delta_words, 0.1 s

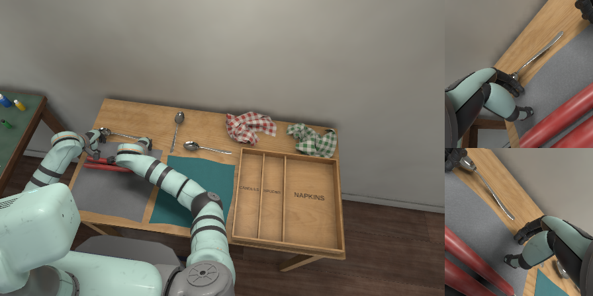R -254 969 485, 0 100 0, 14 0 99, 32, tips 13 17 104, 18 62 105, 4 62 105. L -427 969 512, 0 100 0, -14 0 -99, 31, tips 12 -17 104, 18 -61 105, 3 -61 105. Base. Camera 985, 3 88 47, 100 -3 0

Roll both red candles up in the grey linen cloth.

R down 5 tipaway 0 open 1t500499500i500500500m500500500 L left 1 down 5 tipaway 0t500500500i500500500m500500500
